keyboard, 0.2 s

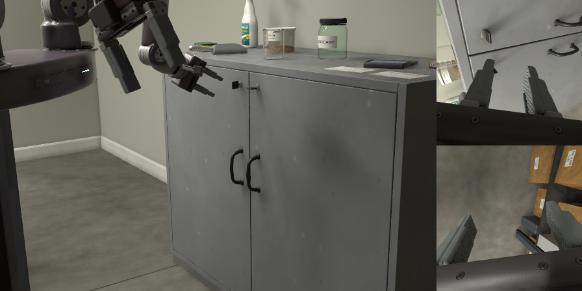R -101 97 834, 40 90 -16, 72 -42 -56, 94. L -20 231 1621, 69 47 56, -49 86 -11, 40. Camera 1084, -1 25 97, 100 2 0

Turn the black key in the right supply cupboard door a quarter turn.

R> d3 r1 s19 k2 e3 l1 L> d30 f10 w11 i3 e2 l15
